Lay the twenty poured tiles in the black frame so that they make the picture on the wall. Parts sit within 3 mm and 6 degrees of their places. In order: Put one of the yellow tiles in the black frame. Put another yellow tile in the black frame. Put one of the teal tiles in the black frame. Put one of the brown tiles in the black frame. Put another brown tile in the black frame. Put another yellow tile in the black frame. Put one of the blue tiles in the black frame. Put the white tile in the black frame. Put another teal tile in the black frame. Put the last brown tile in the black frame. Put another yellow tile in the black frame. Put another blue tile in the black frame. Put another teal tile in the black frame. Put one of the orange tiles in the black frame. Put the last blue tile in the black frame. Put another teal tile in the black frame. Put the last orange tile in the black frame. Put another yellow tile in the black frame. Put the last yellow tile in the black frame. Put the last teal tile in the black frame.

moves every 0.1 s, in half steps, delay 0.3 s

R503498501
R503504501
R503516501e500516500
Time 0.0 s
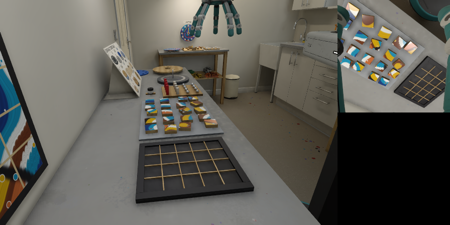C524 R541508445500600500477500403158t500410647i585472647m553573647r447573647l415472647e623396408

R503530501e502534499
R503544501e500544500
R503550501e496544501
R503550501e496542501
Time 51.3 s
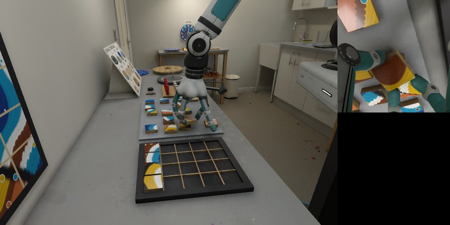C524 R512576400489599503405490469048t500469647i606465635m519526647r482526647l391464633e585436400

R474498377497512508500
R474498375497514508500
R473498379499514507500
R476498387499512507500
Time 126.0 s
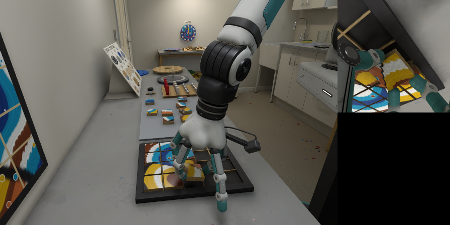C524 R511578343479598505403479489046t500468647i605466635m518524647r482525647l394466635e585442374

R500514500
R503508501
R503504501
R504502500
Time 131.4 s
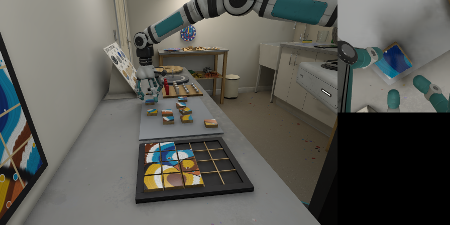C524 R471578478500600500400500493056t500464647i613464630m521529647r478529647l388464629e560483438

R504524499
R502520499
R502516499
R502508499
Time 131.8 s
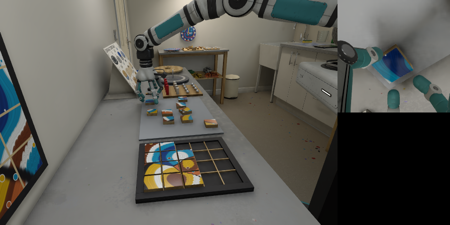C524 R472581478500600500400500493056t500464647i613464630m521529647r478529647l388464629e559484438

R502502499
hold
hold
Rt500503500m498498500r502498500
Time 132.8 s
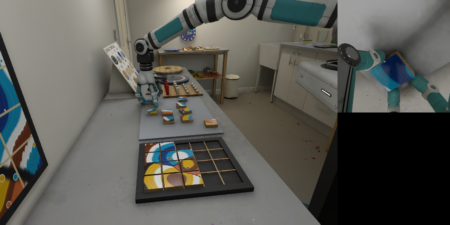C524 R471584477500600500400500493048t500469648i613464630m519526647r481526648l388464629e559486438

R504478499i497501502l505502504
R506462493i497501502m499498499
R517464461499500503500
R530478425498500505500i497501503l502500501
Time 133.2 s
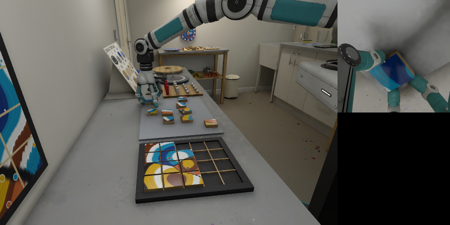C524 R472583477500600500400500493047t500469647i611464631m518526647r482526647l391465632e559485438

R539486398499500507500
R546490383499500507500
R549494375496500506500i499500500
R549494375496498506500i502499498r501498500
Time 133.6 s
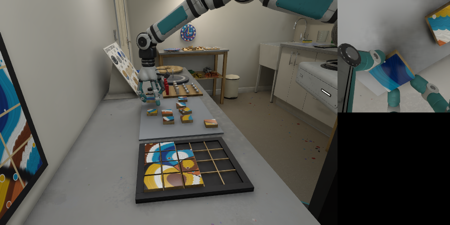C524 R476577464497600499400497493047t500469647i608465634m518526647r481526647l394465634e563468431

R550496377496498506500i501499499
R549496375494498507500i499500501m500497500
R549496375494500507500
R549496375497500508500i499501501
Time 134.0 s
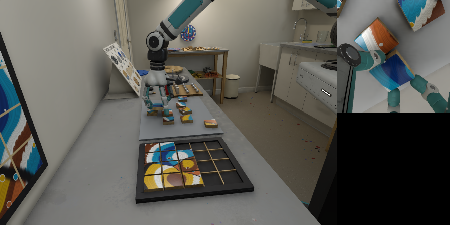C524 R486577437491600497401491492047t500469647i608465633m518526647r481526647l394465635e570452419

R550496377497498508500
R550496377496498506500
R547498380494498507500
R545500385496498506500
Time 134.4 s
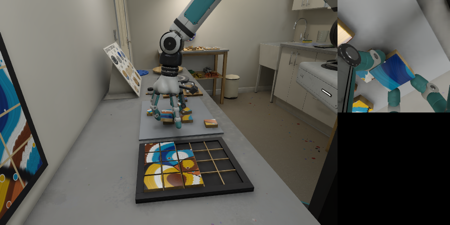C524 R496576410486599495401485492047t500469647i606466635m519526647r482526647l394465635e578442407

R538500405496500506500
R529500428
R520504458
R510508481498498501500
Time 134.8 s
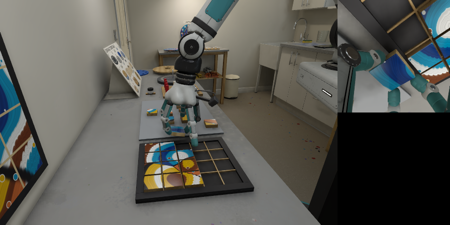C524 R505576385481598492402480492047t500469647i607466635m519526647r482526647l394465635e583438397

R504508494
hold
hold
R503508503499500503500
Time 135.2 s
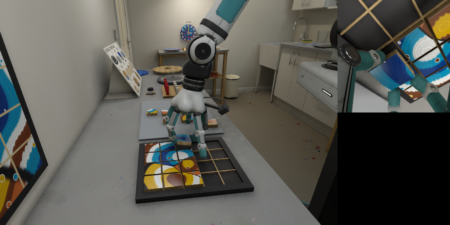C524 R507578379480598491403480491047t500469647i607466635m519526647r482526647l394465635e584438394

R502516506498500505500
R504518505m499497499r500497499
R503512501
R502506499
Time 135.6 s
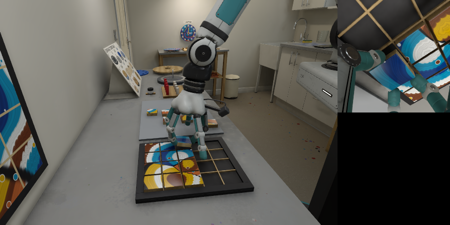C524 R507581379478597491403477491047t500469647i607466635m519526647r482526647l394465635e583439394

R501500502
R504498505
R505498507
R504498505
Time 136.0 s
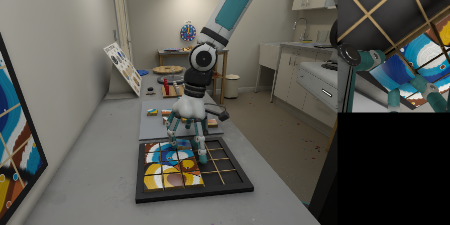C524 R507582379478597490403477491047t500469647i607466635m519526647r481526647l394465635e582440394

hold
hold
Rt500502499m499498499r500499499
Rt500499500m499500500r500500501
Rm500501500r500501500
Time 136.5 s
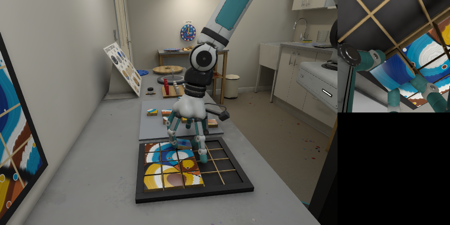C524 R507582380478597490403477491047t500469647i607466635m519526647r482526647l394465635e582439395

Rt500499500m501501500r499501500
Rt500499500
Rt500499500m502501500r498501500
Rt500496500m503503500r497503500
hold
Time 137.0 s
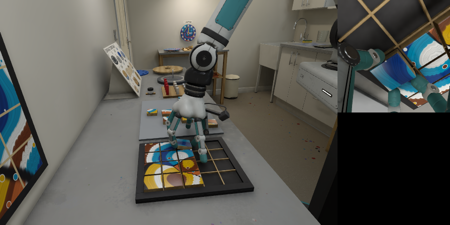C524 R507582380478597490403477491050t500467647i607466635m519527647r481527647l394465635e582439395

Ri501499499l498500499
R503498501i504499497m500501500l496499497
R503488501i505498496r500499500l495498496
R501470504502498499500i504499496m499499499l495498496
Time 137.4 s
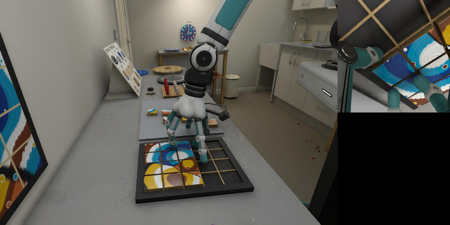C524 R507582380478597490403477491058t500463647i607465635m522530647r478530647l393465634e582439395

R490460528506484500500t500501499i503499497
R472464565510460498500
R457474597514440497500
R450482613517428495500
R446488618517424493500
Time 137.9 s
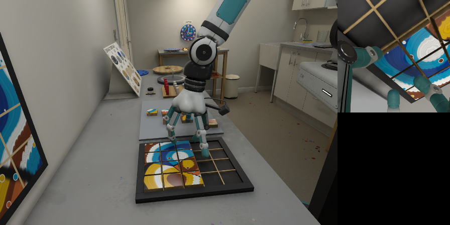C524 R505576386480598492405479477056t500464646i612464630m521529646r479529647l387463629e584437398

R447490620517424493500
R447492620515422494500
R446494618512422493500
R447498616512424491500
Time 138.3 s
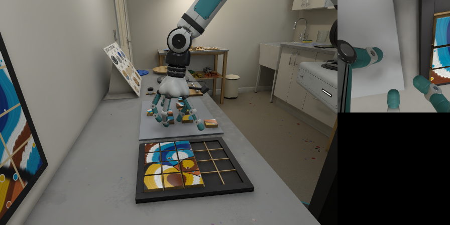C524 R495573408488599494426487434055t500464646i612464630m521529646r479529647l387463629e577443408

R450502613510428492500
R460508594506440493500
R473518567505456496500
R483522539504472499500
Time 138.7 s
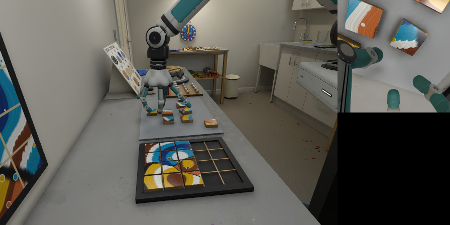C524 R483573433496600497472497404055t500464646i612464630m521529646r479529647l387463629e568455418

R494520517
R499512503
hold
hold
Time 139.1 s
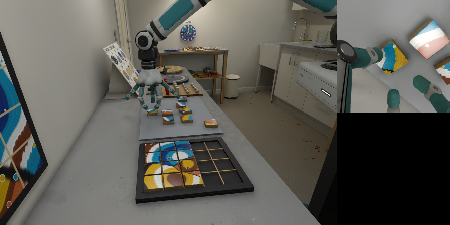C524 R478577446500600500501500400055t500464646i612464630m521529646r479529647l387463629e563463422

hold
R504508500
R504518500
R503524501
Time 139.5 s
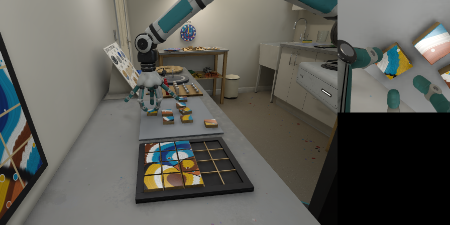C524 R478578445500600500501500400055t500464646i612464630m521529646r479529647l387463629e563464422

R503520501
R503514501
R503510501
hold
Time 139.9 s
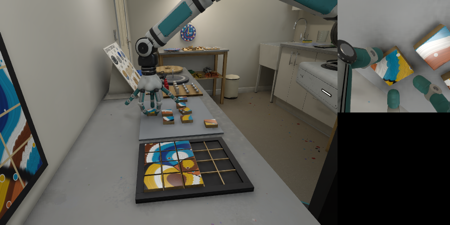C524 R478583445500600500501500400055t500464646i612464630m521529646r479529647l387463629e562466423

hold
hold
hold
Rt500501500m499499500r502498499
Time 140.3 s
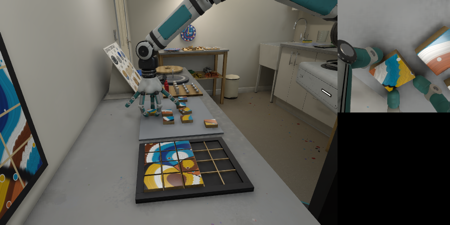C524 R478584445500600500501500400055t500464646i612464630m521529646r479529647l387463629e561467423

Rt500504500m497496500r504495499
hold
Rt500504500r503496500
Rt500499500m497496500r501499500
Rt500501500m500499500
R503496501t500502499i498500502m499499499r501499499l501501501
R503480501i496501503m500500499l502501502
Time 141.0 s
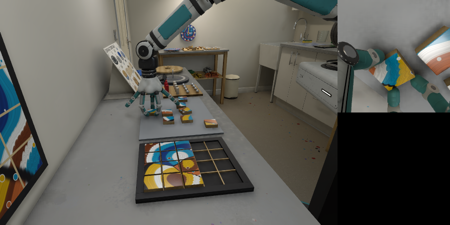C524 R478584445500600500501500400047t500467647i612464630m518525647r482525647l387463629e561467423

R504464494t500503499i496501504m500499499l503501502
R519464462498500501500l503501502
R537476425498498501500i497501503r500498500l503501502
R548486399496498501500i499500501l503501503
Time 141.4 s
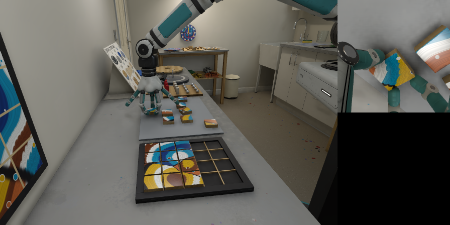C524 R478580445500600500501500400047t500467646i609464632m518525646r482525646l389464631e563464422

R552492389496496501500
R554494386496496501500
R554496386494496502500
R555496385494498502500i501500499l500500499
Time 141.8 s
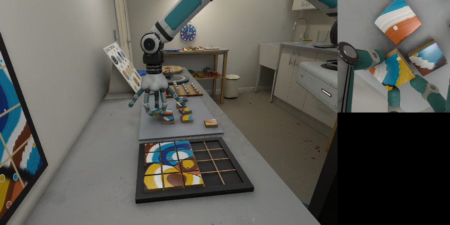C524 R488577422499600498503498400047t500468646i608465634m518525646r482525647l393465634e568453414

R555496385494498502500
R554496386494496502500l500500499
R554496386l500500501
R555498385496498500500
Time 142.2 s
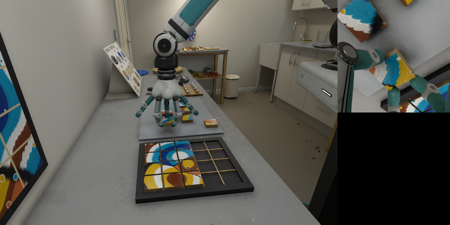C524 R499577397497600495505495400047t500468646i607465635m518525646r482525647l394466635e575445403

R555498385494496500500
R554498388494496502500
R554496388494496502500l498500499
R550498394
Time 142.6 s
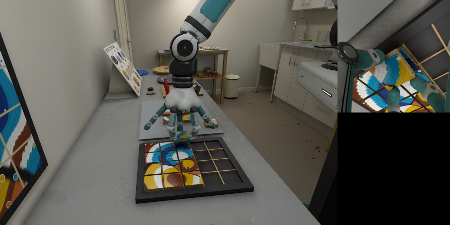C524 R509577375496600492507492401047t500468646i606465635m518525646r482525647l394465635e581440393

R546500404496498501500
R538502422496498501500
R529502443496498501500
R516504470
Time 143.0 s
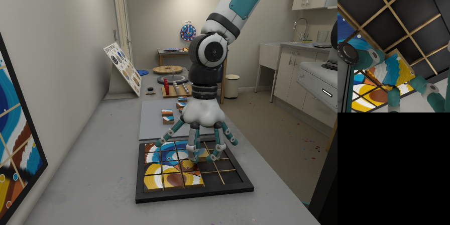C524 R520577350495599490509490401047t500468646i606465635m518525646r482525647l393466635e586438383

R507508491
R502506499
hold
R503498501498500501500
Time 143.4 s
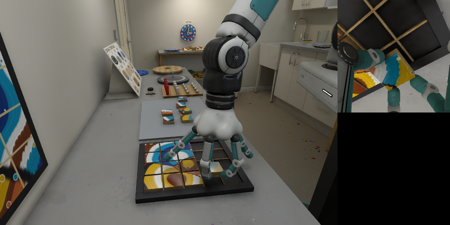C524 R523578344494599489510489401047t500468646i606465635m518525646r482525647l394466635e587439379

hold
hold
R501506502499498503500
R501514502
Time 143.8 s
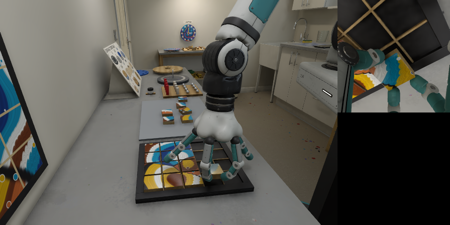C524 R523579344494599488510489401047t500468646i606465635m518525646r482525647l394466635e587439379

R503516501499498503500
R500512500
R503506501
R503502501
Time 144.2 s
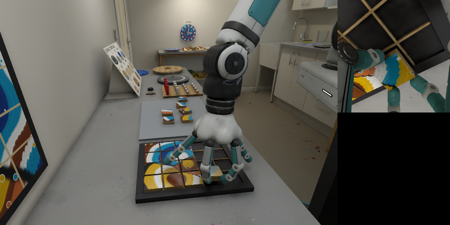C524 R523582344493599487512488401047t500468646i606465635m518525646r482525647l394466635e586440379

R506500504
R507500506
hold
hold
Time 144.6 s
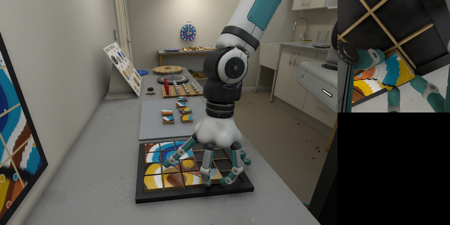C524 R523583344493599487512488401047t500468646i606465635m518525646r482525647l394466635e585440379

hold
Rt500501499i501500499m500499500l499499499
Rt500499500i501500500m500499500r500499500l499500500
Rm501500500r500501500
Rt500499500m501501500r499501500
Rt500499500i501500500r499501500l500500501
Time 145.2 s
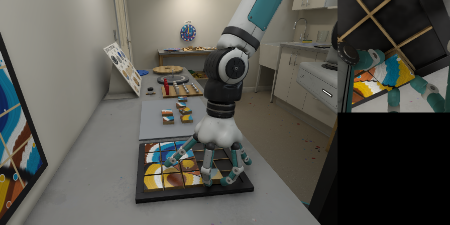C524 R523583345493599487512488401048t500468646i605466636m518526646r482525647l394466635e585440379

Rt500498500i498500502m501501500r499501500
Ri499500501m502502500r499502500
Rl501500500
Ri501500499
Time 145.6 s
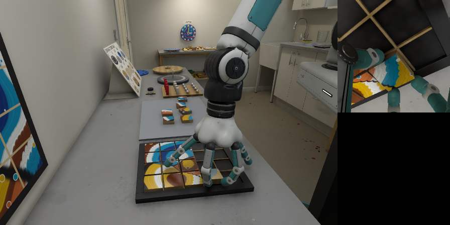C524 R523583345493599487512488401051t500466646i607466635m519527646r481527647l393466635e585440379

Rt500499500i504499497r499501500l495498496
R501488504i505498495m501500500l496498496
R500470506i504499497
R493460531i504499497l496498497
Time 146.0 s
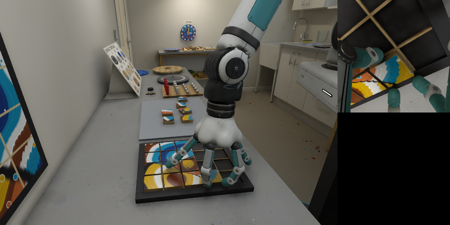C524 R523583345493599487512488401054t500465646i605466636m520529646r480528647l397467638e585440379

R481464570501500497500i504499497l495498496
R471476604505500496500i504499496l495499496
R465484622506498498500i504499496l496499497
R464488626506498498500i503499497l496499496
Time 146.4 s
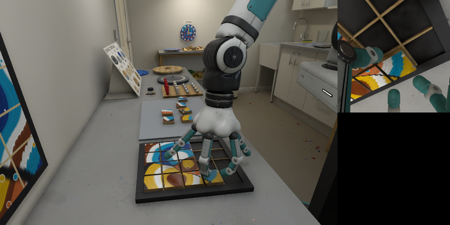C524 R521576352493599487512488401055t500464646i609465633m521529646r479529647l394466636e588437384

R465488628506500498500l496498496
R465492628506500498500
R463494629506498498500
R463494629507498497500l496499496
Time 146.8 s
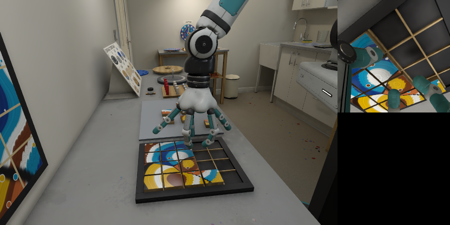C524 R512573381496600491512492401055t500464646i612464629m521529646r479529647l391464633e585437394

R462494627
R464496626506500498500
R465498628507500497500
R465500624
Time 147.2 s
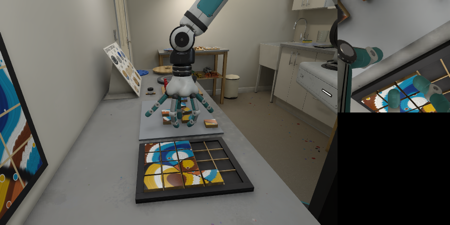C524 R505573405498600494513494401055t500464646i613464629m521529646r479529647l389464631e581440405

R466502619506498500500
R472508602506498500500
R480516575
R489520543502500499500
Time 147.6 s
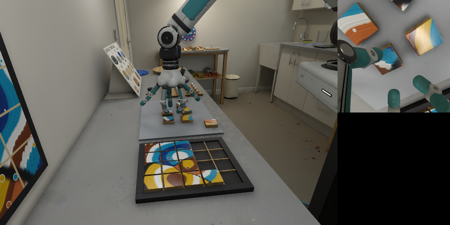C524 R496573435500600498514498401055t500464646i613464629m521529646r479529647l389464631e575446416

R497518519
R501514504
hold
R502500499
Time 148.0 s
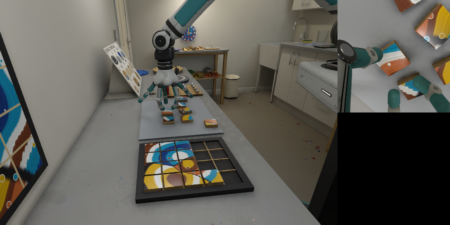C524 R494577443501600499514499401055t500464646i613464629m521529646r479529647l389464631e571452421

hold
hold
R502508499
R502518499
R503522501
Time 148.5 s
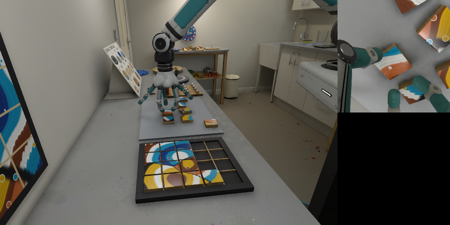C524 R494578443500600499514499401055t500464646i613464629m521529646r479529647l389464631e571452421

R503520501
R503514501
R503510501
hold
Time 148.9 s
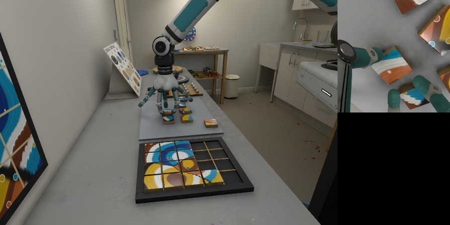C524 R494582443500600499514499401055t500464646i613464629m521529646r479529647l389464631e569454421

hold
hold
hold
Rt500501500m499499500r501498499l498499498
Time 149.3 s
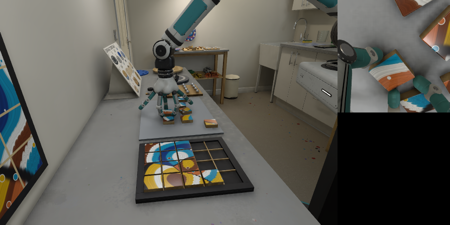C524 R494584443500600499514499401055t500464646i613464629m521529646r479529647l389464631e569455422

Rt500504500m497496500r503495499
hold
Rt500504500m497496500r503496500
Rt500499500m497496500r503497500
Rt500501500m500499500r500499500
R502496499t500502499i498501502m500499499r500499499l500501500
